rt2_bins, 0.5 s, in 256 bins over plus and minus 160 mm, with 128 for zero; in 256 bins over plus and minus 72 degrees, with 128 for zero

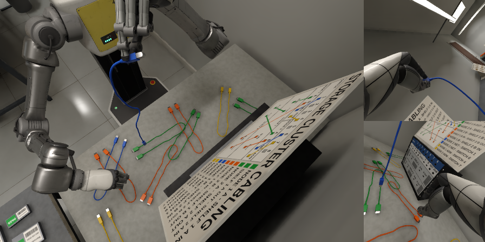R 621 -354 192, 14 22 -97, 66 71 25, 14, tips 15 29 134, 16 72 136, 7 47 80, -11 43 72. L 579 -134 666, 56 -66 -50, -18 49 -85, 0, tips 17 -41 134, 17 -65 137, 7 -49 68, -11 -47 60. Base. Camera 830 -220 941, -29 24 -93, 65 76 -1

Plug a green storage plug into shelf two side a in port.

0 128 128 128 128 128 128 220 128 128 128 128 128 128 128 128 128 128 128 128 122 191 123 138 135 131 255 128 128 128 128 128 128 128 128 128 128 128 128 128 128 128
